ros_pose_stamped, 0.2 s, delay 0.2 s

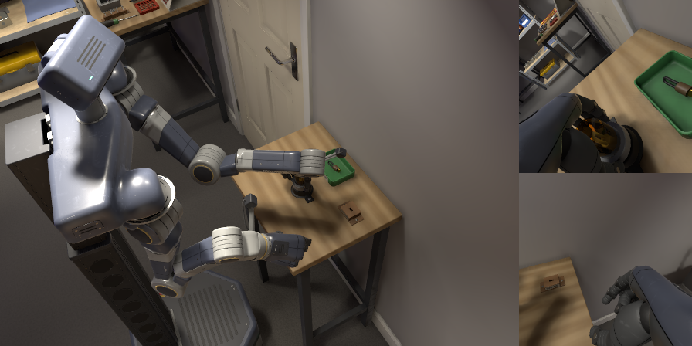R 379 -262 171, 33 47 -82, 82 -57 0, 20, tips 15 23 124, 15 72 125, 7 43 74, -10 40 66, -22 39 59. L 511 0 47, 0 0 -100, 3 -100 0, 51, tips 15 -13 124, 21 -79 125, 4 -78 125, -13 -75 122, -28 -76 109. Base. Camera 171 -856 1197, 15 63 -76, 93 -35 -10
right_pose: {position: {x: 0.3786, y: -0.2622, z: 0.1709}, orientation: {x: -0.844, y: -0.443, z: -0.267, w: 0.140}}
right_gripper: {position: 0.0200}
right_thumb: {thumb_x: 0.0153, thumb_y: 0.0225, thumb_z: 0.1241}
right_index: {index_x: 0.0148, index_y: 0.0720, index_z: 0.1253}
right_middle: {middle_x: 0.0067, middle_y: 0.0430, middle_z: 0.0741}
right_ring: {ring_x: -0.0099, ring_y: 0.0399, ring_z: 0.0658}
right_little: {little_x: -0.0217, little_y: 0.0390, little_z: 0.0590}
left_pose: {position: {x: 0.5107, y: 0.0003, z: 0.0475}, orientation: {x: 1.000, y: 0.016, z: -0.001, w: 0.000}}
left_gripper: {position: 0.0510}
left_thumb: {thumb_x: 0.0154, thumb_y: -0.0127, thumb_z: 0.1243}
left_index: {index_x: 0.0211, index_y: -0.0790, index_z: 0.1255}
left_middle: {middle_x: 0.0036, middle_y: -0.0783, middle_z: 0.1251}
left_ring: {ring_x: -0.0128, ring_y: -0.0748, ring_z: 0.1216}
left_little: {little_x: -0.0278, little_y: -0.0757, little_z: 0.1091}
base: {forward: 0.0000, left: 0.0000, turn_left: 0.000}

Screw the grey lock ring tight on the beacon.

right_pose: {position: {x: 0.3782, y: -0.2623, z: 0.1710}, orientation: {x: -0.844, y: -0.443, z: -0.268, w: 0.140}}
right_gripper: {position: 0.0197}
right_thumb: {thumb_x: 0.0152, thumb_y: 0.0229, thumb_z: 0.1241}
right_index: {index_x: 0.0147, index_y: 0.0718, index_z: 0.1254}
right_middle: {middle_x: 0.0066, middle_y: 0.0435, middle_z: 0.0735}
right_ring: {ring_x: -0.0099, ring_y: 0.0399, ring_z: 0.0659}
right_little: {little_x: -0.0212, little_y: 0.0392, little_z: 0.0589}
left_pose: {position: {x: 0.5106, y: 0.0007, z: 0.0468}, orientation: {x: 0.936, y: -0.352, z: -0.001, w: 0.002}}
left_gripper: {position: 0.0351}
left_thumb: {thumb_x: 0.0183, thumb_y: -0.0560, thumb_z: 0.1111}
left_index: {index_x: 0.0201, index_y: -0.0545, index_z: 0.1203}
left_middle: {middle_x: 0.0047, middle_y: -0.0637, middle_z: 0.1221}
left_ring: {ring_x: -0.0128, ring_y: -0.0717, ring_z: 0.1216}
left_little: {little_x: -0.0278, little_y: -0.0738, little_z: 0.1091}
base: {forward: -0.0001, left: 0.0001, turn_left: 0.000}
